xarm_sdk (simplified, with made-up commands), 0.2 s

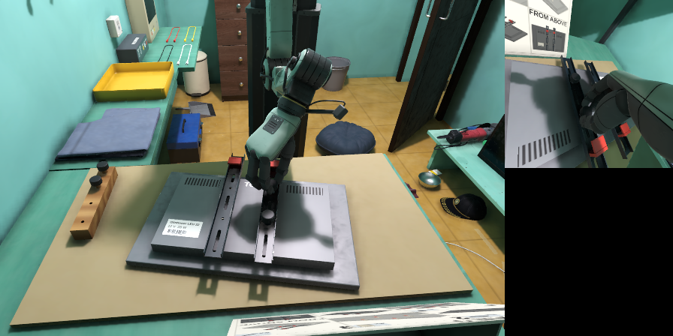R 568 70 104, 0 1 -100, 78 -62 0, 19, tips 19 36 148, 31 74 150, 8 75 149, -14 52 68. Base. Camera 1128 142 595, -76 -16 -62, -20 98 -1
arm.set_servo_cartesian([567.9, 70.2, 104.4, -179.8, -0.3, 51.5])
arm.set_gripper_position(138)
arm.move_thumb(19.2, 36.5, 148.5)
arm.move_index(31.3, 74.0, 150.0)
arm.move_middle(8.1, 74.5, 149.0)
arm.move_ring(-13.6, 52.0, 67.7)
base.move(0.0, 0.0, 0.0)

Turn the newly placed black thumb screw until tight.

arm.set_servo_cartesian([568.5, 70.9, 104.3, -179.9, 0.2, 30.5])
arm.set_gripper_position(27)
arm.move_thumb(21.9, 46.2, 145.4)
arm.move_index(30.3, 68.2, 147.9)
arm.move_middle(8.1, 71.3, 148.0)
arm.move_ring(-13.5, 52.0, 67.0)
base.move(0.1, 0.0, 0.0)
